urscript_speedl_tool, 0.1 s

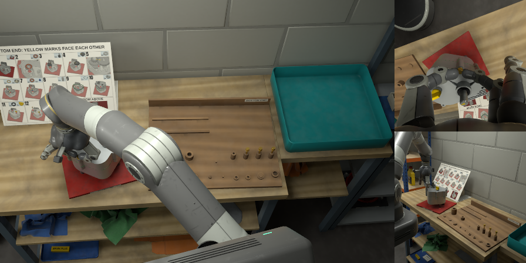R -323 1272 719, 0 100 0, -96 0 28, 6, tips 0 -16 158, 30 104 172, 0 14 160, -30 104 172. Base. Camera 1441, 4 84 54, 100 -4 0

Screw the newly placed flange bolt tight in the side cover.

speedl(in_tool([-0.006, 0.001, 0.003, 0.00, 0.00, -1.95]), a=5)
rq_move(236)
set_thumb([0.000, 0.000, 0.000])
set_index([0.000, 0.000, 0.000])
set_middle([0.000, 0.000, 0.000])
set_ring([0.000, 0.000, 0.000])
set_base([0.000, 0.000, 0.00])
